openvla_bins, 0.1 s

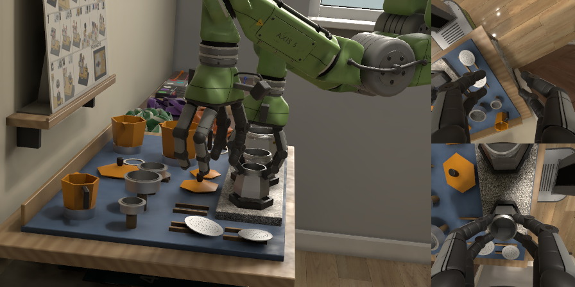R 74 46 1355, -16 95 27, 98 18 -5, 31, tips 19 -23 147, 18 24 146, -18 25 147, -18 -24 146. L -9 23 1092, -8 96 27, -59 17 -79, 60, tips 19 38 147, 18 -38 147, -18 -38 147, -18 38 147. Base. Camera 1329, 8 -96 -26

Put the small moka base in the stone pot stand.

128 131 129 128 128 128 32 128 128 128 128 128 128 128 128 128 128 128 128 128 128 128 128 128 128 122 128 128 128 128 128 128 128 128 128 128 128 128 128 128 128
